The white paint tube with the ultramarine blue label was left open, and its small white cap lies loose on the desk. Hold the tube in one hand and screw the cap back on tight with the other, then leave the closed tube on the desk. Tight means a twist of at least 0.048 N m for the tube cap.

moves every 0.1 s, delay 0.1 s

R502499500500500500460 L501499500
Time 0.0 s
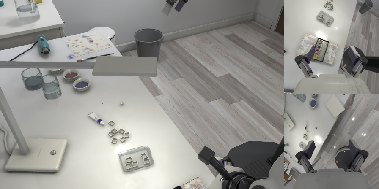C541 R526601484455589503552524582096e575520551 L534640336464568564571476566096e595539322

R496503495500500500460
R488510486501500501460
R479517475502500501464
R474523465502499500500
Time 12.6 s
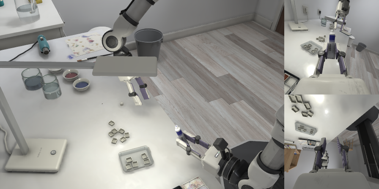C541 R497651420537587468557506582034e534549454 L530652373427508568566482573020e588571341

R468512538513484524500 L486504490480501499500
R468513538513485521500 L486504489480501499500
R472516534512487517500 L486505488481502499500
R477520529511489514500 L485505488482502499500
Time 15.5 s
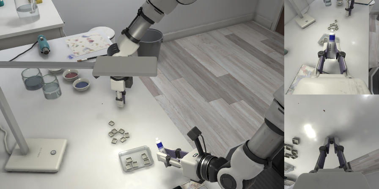C541 R478677444500600500525500597013e534567457 L516657365432542559571518569020e587563341

R506465487497501498500
R513464474493502495500
R519465459489503491500
R523468448485504488500
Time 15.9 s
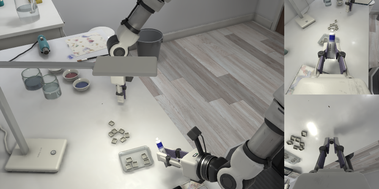C541 R480666439502600496526504596013e533555456 L516657365432542559571518569020e587563341

R526469440482505486500
R527469438479505484500
R528469437478505483500
R527469439478505482500
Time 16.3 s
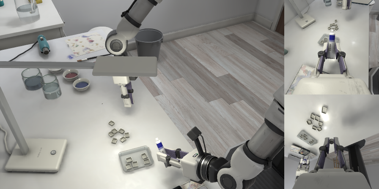C541 R489655418517595475534518592013e535548450 L516657365432542559571518569020e587563341

R526470440480504483500
R524472445482504485500
R523478450485503488500
R522485455488502490500
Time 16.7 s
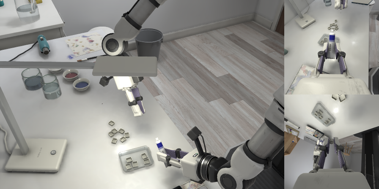C541 R498644396534581451545532584013e537549445 L516657365432542559571518569020e587563341

R520497463491501492500
R518507471494501495500
R514513479496501497500 L501499500
R512513485
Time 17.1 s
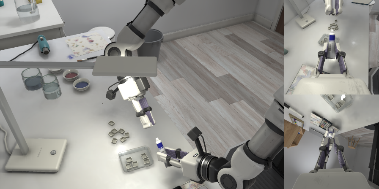C541 R505642381541570441550537579013e539554439 L516657364432542559571518569020e587563341

R507508493
R504502497
hold
hold
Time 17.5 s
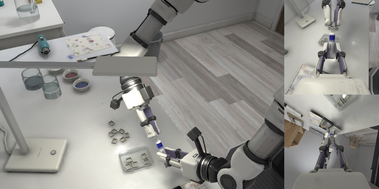C541 R507645377541569440551537578013e540558437 L516657364432542559571518569020e587563341

hold
R503500500499501500500
R504501499
R505501499499501500500
R504501499
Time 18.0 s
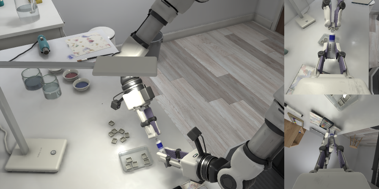C541 R508646376541568439551538577013e540557437 L516657364432542559571518569020e587563341

R504501498
R504501498
R503501498
hold
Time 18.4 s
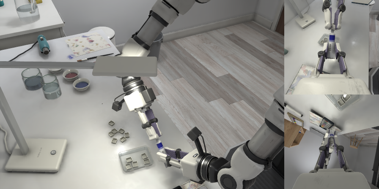C541 R508647375540568439552538577013e541558436 L516657364432542559571518569020e587563341

hold
hold
R503500500
R503500499
R503501498
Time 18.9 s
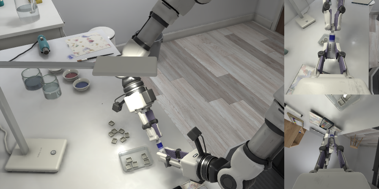C541 R509647375540568439552538577013e541558436 L516657364432542559571518569020e587563341

R503500499501503498500
R503500500509517485500
R502499500519532471500 L501498501500500501500
R502499500525542462500
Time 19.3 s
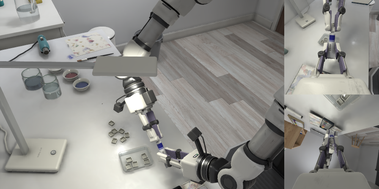C541 R509648375540568438560532574013e541558436 L516657364432542559571518569020e587563341

R502499500527544460500
R502500500526544460500 L501499501
R502500500526544460500
R502500500526545460500
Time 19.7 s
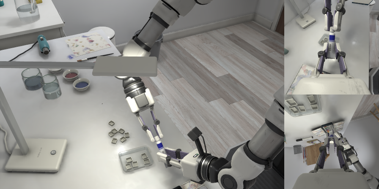C541 R509648375540568439591471529013e541559436 L516657364431542559570518569020e587563341

R502499500527545460500
R502499500527545459500
R502499500527545459500
R502500500526545459500
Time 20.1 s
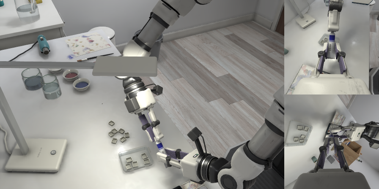C541 R509648375540568439560430461013e541559435 L516657364431542559570518569020e587563341

R502500500526544460500
R502500500526544460500
R502499500527544460500
R502499500527545460500
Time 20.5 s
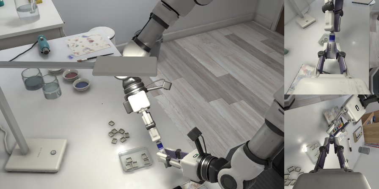C541 R509648375541568438484439422013e541559436 L516657364431542559570518569020e587563341

R502499500527545460500
R502500500526545460500
R502500500526545460500
R502500500526544460500
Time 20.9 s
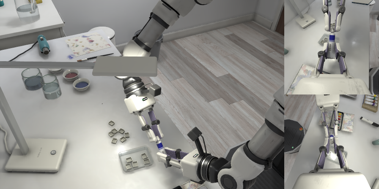C541 R509648375540568438420494441013e541559436 L516657364431542559570518569020e587563341

R502499500527545460500
R503499500526544460500
R503499500526544460500
R503500500526544460500
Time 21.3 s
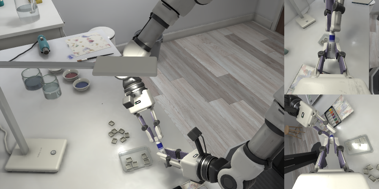C541 R509648375540568438415553503013e541559436 L516657364431542559570518569020e587563341

R502499500527544460500
R502499500527544460500
R502499500525542462510
R503499500516528475500
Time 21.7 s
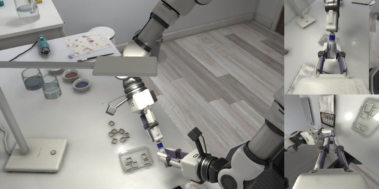C541 R509648375540568438472573562013e541559435 L516657364431542559570518569020e587563341

R502499500507512489500
hold
hold
hold
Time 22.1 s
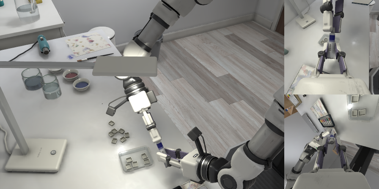C541 R509648374540568438505566575023e541559435 L516657364431542559570518569020e587563341

R502499501490484515500
R502499501480468530500
R502498501474457540500
R501498501474456540500
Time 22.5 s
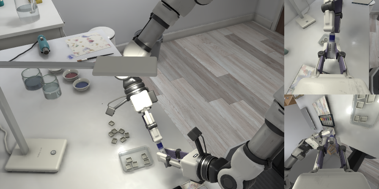C541 R509648374540568438488571570023e541559435 L516657364431542559570518569020e587563341

R501499500474456540500
R502500500474456540500
R502499501473456540500
R502498501474456540500
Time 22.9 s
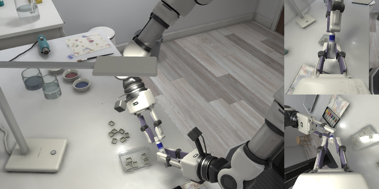C541 R509648374540568438418556509023e541559435 L516657364431542559570518569020e587563341

R501499501474456540500
R502499500474456540500
R502499500474457539500
R502498500473456540500
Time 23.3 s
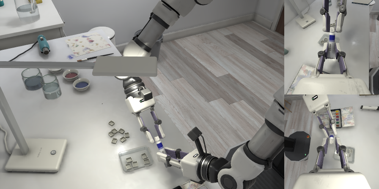C541 R509648374540568438413508452023e541559435 L516657364431542559570518569020e587563341

R502499501474456540500
R502499501474456540500
R502499501474456540500
R502498500474456540500
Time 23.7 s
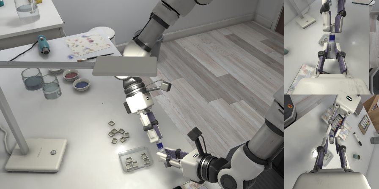C541 R509648374540568438474444422023e541559435 L516657364431542559570518569020e587563341

R502499500474456540500
R502499500474456540500
R502499501474456540500
R501498501474456540500
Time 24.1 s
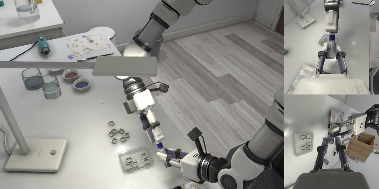C541 R509648374540568438542427447023e541559435 L516657364431542559570518569020e587563341

R501498501474456540500
R502499500474456540500
R502499500473456540500
R502499500475459537486
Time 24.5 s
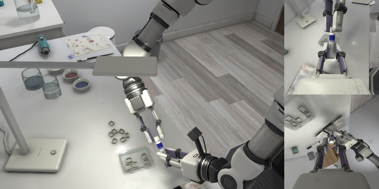C541 R509648374540568439591463519023e541559435 L516657364431542559570518569020e587563341

R502499501483472525500
R502499501493488511500
hold
hold
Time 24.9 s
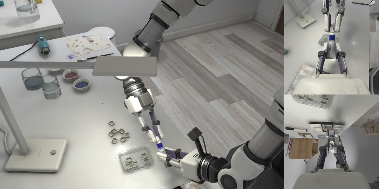C541 R509648374541568438581504558013e541559435 L516657364431542559570518569020e587563341

hold
R502498500510516485500
R502498500520533471500
R502499500526543461500
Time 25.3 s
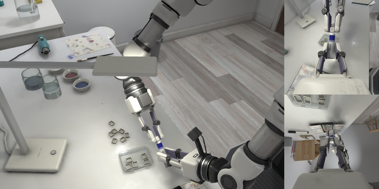C541 R509648374540568439588490547013e541559435 L516657364431542559570518569020e587563341

R502499501526544461500
R502499501526544460500
R502498501526544460500
R502499501526544460500
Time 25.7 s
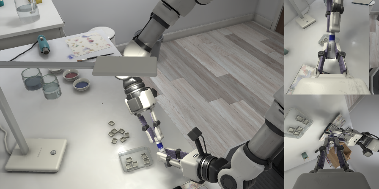C541 R509648374540568438576438481013e541559435 L516657364431542559570518569020e587563341

R502499501526544460500
R502499500526544460500
R502498500526544460500
R502498500525543460500
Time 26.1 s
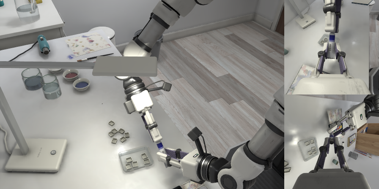C541 R509648374540568438510430429013e541559435 L516657364431542559570518569020e587563341

R502498501526544460500
R502499501526544460500
R502499501526544460500
R502499500526544460500
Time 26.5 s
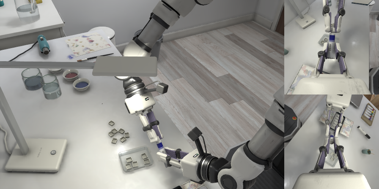C541 R509648374540568439437472428013e541559435 L516657364431542559570518569020e587563341

R502498500526544461500
R501498500526544460500
R502498501526544461500
R502499501526544461500
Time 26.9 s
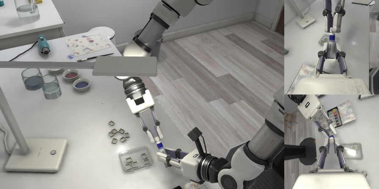C541 R509648374541568439409534478013e541559435 L516657364431542559570518569020e587563341

R501498501526544461500
R501499500526544460500
R501499501526545460500
R502499501526544460500
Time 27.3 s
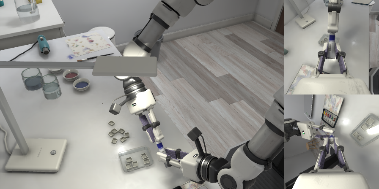C541 R509648374540568438446572543013e541559435 L516657364431542559570518569020e587563341

R502499500525541462520
R502499500517527475500
R502499500508513489500
hold
